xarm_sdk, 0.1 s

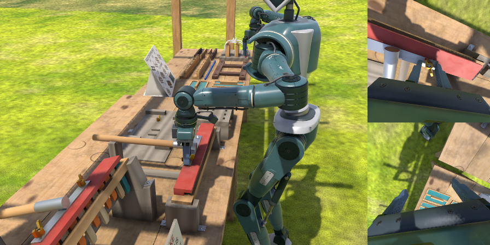R 267 -381 266, -1 0 -100, 64 77 -1, 110. L 196 580 140, 0 0 -100, -37 93 0, 34. Base. Camera -236 1397 703, 43 -80 -43, -89 -46 -3
right.set_servo_cartesian([266.6, -381.0, 265.9, -179.6, -0.2, 140.3])
right.set_gripper_position(850)
left.set_servo_cartesian([195.7, 580.0, 140.4, 179.9, 0.2, -158.5])
left.set_gripper_position(260)
base.move(0.0, 0.0, 0.0)

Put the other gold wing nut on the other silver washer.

right.set_servo_cartesian([266.5, -381.1, 265.9, -179.6, -0.2, 140.3])
left.set_servo_cartesian([194.6, 579.9, 149.9, 179.9, 0.2, -158.6])
